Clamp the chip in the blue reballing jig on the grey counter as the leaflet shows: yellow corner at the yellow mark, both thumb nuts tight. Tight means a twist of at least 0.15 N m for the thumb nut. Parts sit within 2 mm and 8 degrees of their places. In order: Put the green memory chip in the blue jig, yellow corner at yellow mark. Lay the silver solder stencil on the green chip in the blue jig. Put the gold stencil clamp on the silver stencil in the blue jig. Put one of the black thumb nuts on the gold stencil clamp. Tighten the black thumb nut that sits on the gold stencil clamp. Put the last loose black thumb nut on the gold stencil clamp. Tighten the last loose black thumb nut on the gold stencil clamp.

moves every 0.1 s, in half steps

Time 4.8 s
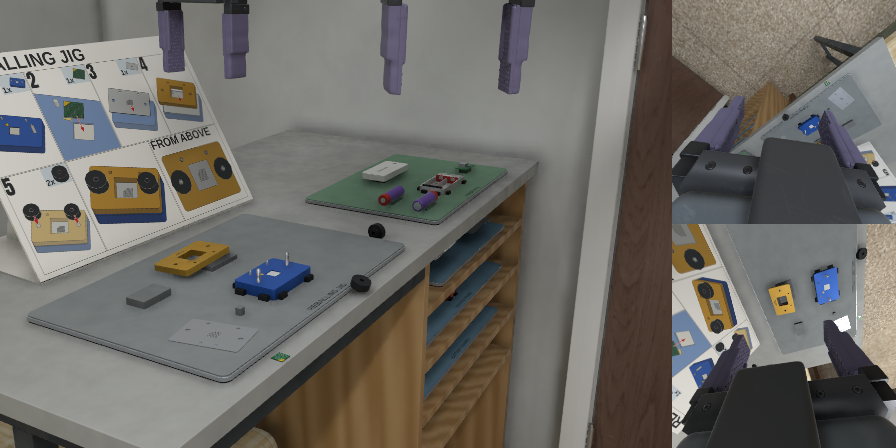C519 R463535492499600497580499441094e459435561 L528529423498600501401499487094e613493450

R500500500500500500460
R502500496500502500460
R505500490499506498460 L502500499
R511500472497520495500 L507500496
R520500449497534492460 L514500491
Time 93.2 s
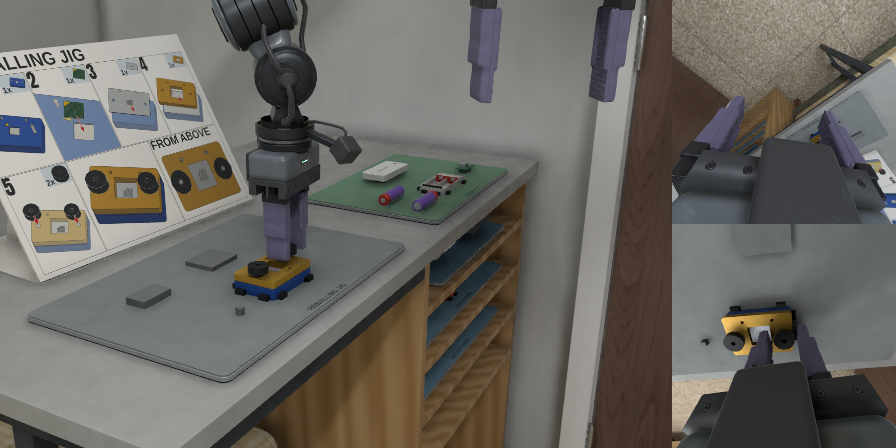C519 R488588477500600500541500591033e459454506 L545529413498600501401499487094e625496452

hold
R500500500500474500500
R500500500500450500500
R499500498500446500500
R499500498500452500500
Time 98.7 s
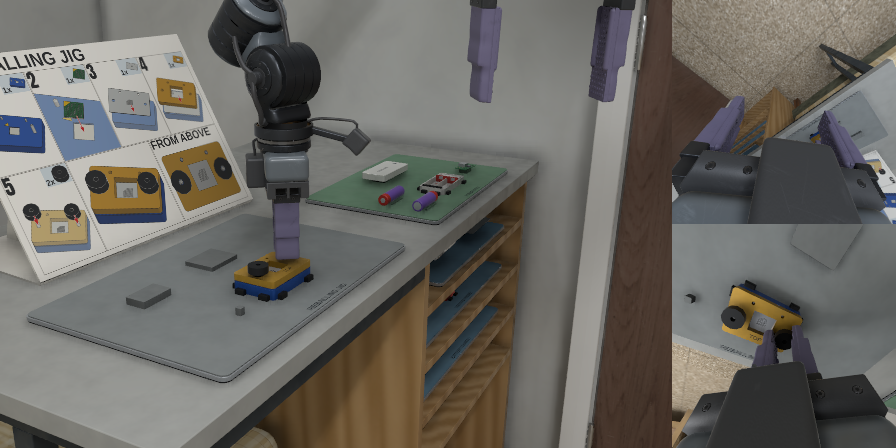C519 R488588477500600500496500600021e489482546 L545529413498600501401498487094e625496452

R502502499500600500500
R501502497500598500500e580532513
R501502497500588500500e602536508
R501502497500572500515e603532501
R502502499500542500510e569520497
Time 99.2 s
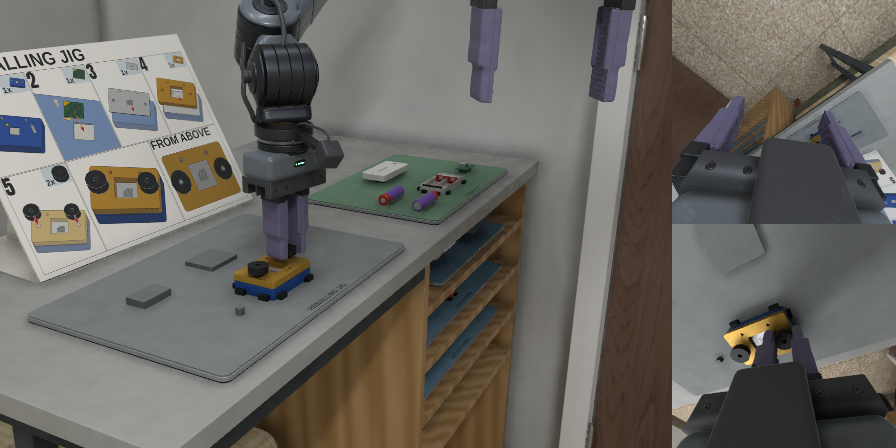C519 R488588477500600500569500572021e512490549 L546529413498600501401499487094e625496452

hold
Re512504497
hold
hold
hold
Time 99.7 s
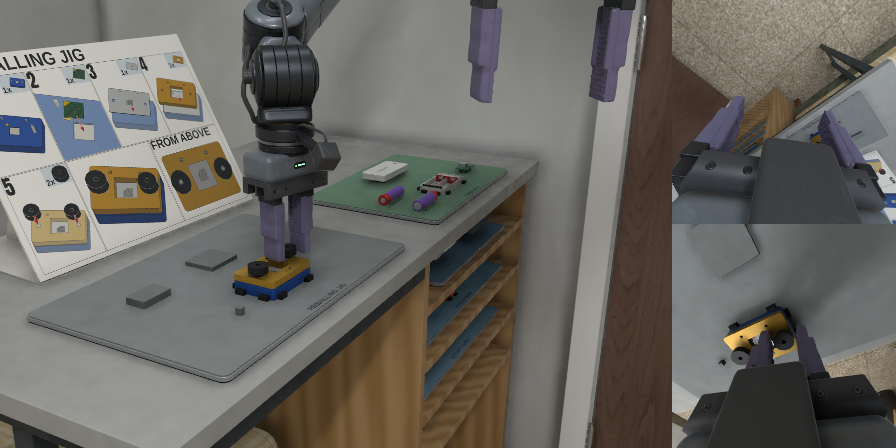C519 R488589477500600500571500571031e516491548 L545529413498600501401498487094e625496452

R499498498500500500500
hold
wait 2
R500500500500482500500
R500500500500460500500
R497500499500432500500
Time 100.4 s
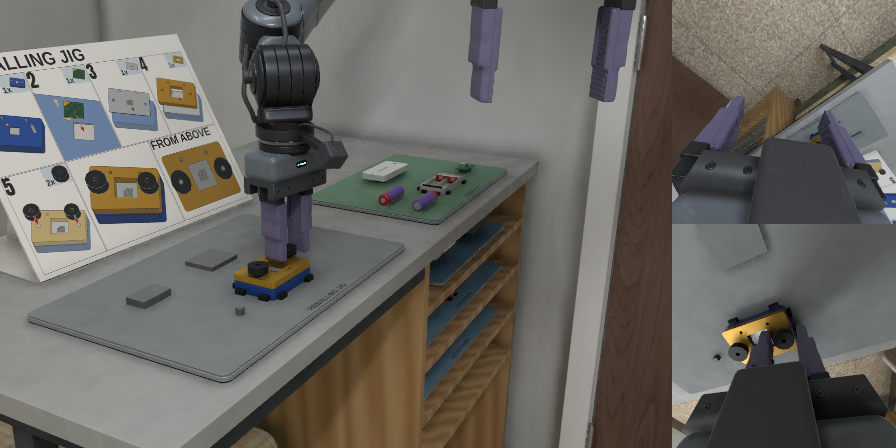C519 R488588477500600500560500580031e513491549 L545529413498600501401499487094e625496452

R499500498500410500500e427478501
R500500500500400500500
R499500503500396500500
R501500502500396500500
R500500500500398500500
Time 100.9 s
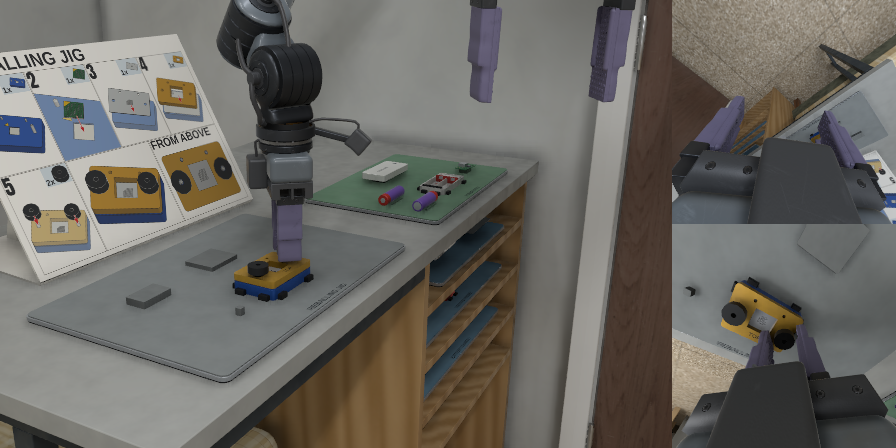C519 R488588477499600500470500595031e494484547 L545529413498600501401498487094e625496452

R499500498502398499500
R500500500502398499500
R500500500499396498500
R500500500499396498500
R500500500500398500500e458476475
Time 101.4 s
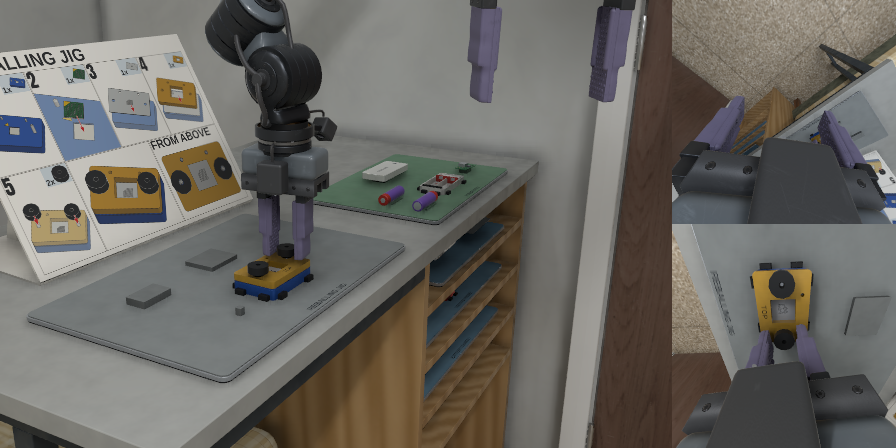C519 R488588477500600500404500527031e481478542 L545529413498600501401498487094e625496452

R502500499500398500500
R500500500502396499500
R500500500502396499500
R500500500500398500500
R500500500500398500500
